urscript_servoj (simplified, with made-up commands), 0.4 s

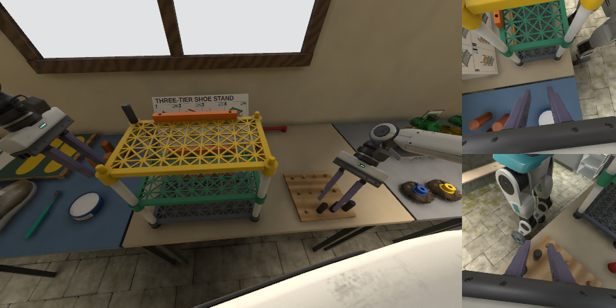R joints 66 85 -91 89 125 -84 -122, 290 -399 94, -29 57 -77, 89 45 0, 40. L joints 72 46 -53 74 86 -106 -76, 529 303 219, -5 -26 -96, -98 20 0, 38. Torso joints 394. Base. Head -15 47. Camera 147 -20 583, 66 -18 -73, -26 -97 0
right: servoj([1.1583, 1.4875, -1.5969, 1.5611, 2.1790, -1.4625, -2.1379])
right: rq_move(175)
left: servoj([1.2510, 0.8035, -0.9224, 1.2954, 1.5028, -1.8438, -1.3261])
left: rq_move(180)
set_torso([0.394])
set_base([0.000, 0.000, 0.0000])
set_head([-0.2601, 0.8202])

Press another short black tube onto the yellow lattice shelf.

right: servoj([1.1006, 1.4425, -1.6203, 1.5077, 2.1853, -1.4011, -2.1912])
set_base([0.000, 0.000, -0.0003])
